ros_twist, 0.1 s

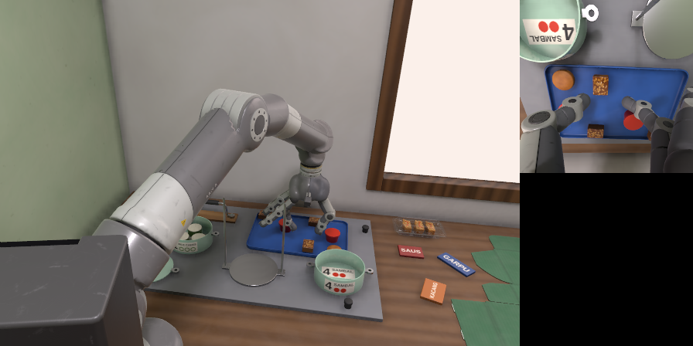R 653 -417 89, 0 1 -100, 29 96 1, 51, tips 0 -38 176, 30 122 159, 0 36 178, -30 125 157. Base. Camera -344 -183 777, 89 -9 -45, -9 -100 1

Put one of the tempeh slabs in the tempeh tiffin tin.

twist: {linear: {x: -0.009, y: -0.017, z: -0.019}, angular: {x: 0.00, y: 0.00, z: 0.00}}
gripper: {position: 0.051}
thumb: {thumb_x: 0.000, thumb_y: 0.000, thumb_z: 0.000}
index: {index_x: 0.000, index_y: 0.000, index_z: 0.000}
middle: {middle_x: 0.000, middle_y: 0.000, middle_z: 0.000}
ring: {ring_x: 0.000, ring_y: 0.000, ring_z: 0.000}
cmd_vel: {linear: {x: 0.000, y: 0.000}, angular: {z: 0.00}}
